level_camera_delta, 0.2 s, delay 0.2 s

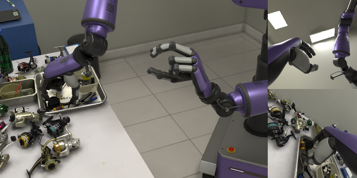R -375 1028 1580, -11 99 13, -99 -12 11, 61, tips 26 22 218, 27 142 219, 11 76 130, -17 70 115, -37 69 104. L 54 770 1424, -99 -15 1, -15 99 2, 53, tips 26 -42 218, 41 -121 219, 11 -121 219, -17 -70 116, -38 -68 104. Camera 1063, -2 53 85, 100 4 0

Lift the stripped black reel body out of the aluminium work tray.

R500503500500500501481t502532496i503469496m500499494r500500495l501501495 L499500500500500500501t500500500m500500500r500500500l500501500
